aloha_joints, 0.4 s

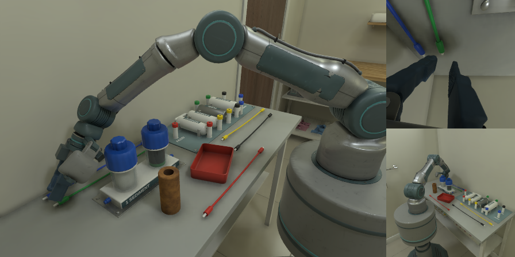R joints -54 60 67 52 38 -75, 404 712 53, -15 60 -78, -99 -6 14, 30. Torso joints 149. Base. Camera -206 664 508, 75 -48 -46, -54 -84 0
[-0.940, 1.043, 1.177, 0.900, 0.655, -1.307, 0.34, 0.149, 0.000, 0.000, 0.000]

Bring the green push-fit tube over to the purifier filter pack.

[-0.937, 1.058, 1.180, 0.920, 0.616, -1.310, 0.34, 0.149, 0.000, 0.000, 0.000]
